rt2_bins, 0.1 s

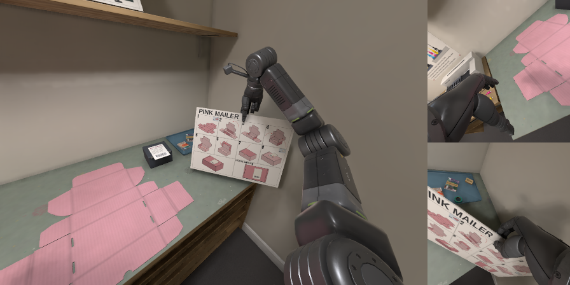R 445 -541 299, -12 17 -98, 57 -80 -21, 0, tips 16 47 122, 24 59 125, 6 59 124, -10 43 56, -22 42 51. L 411 299 170, 0 0 -100, -100 0 0, 96, tips 15 12 123, 21 -106 124, 4 -106 125, -13 -107 122, -28 -104 102. Base. Head -41 28. Camera 118 -62 528, 61 -59 -54, -66 -75 7

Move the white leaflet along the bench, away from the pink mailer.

0 129 120 128 127 129 116 255 128 128 128 128 128 128 128 128 128 128 128 128 128 128 128 128 128 128 128 128 128 0 128 128 128 128 128 128 128 128 128 128 128 128 128 128 128 128 128 128 128 128
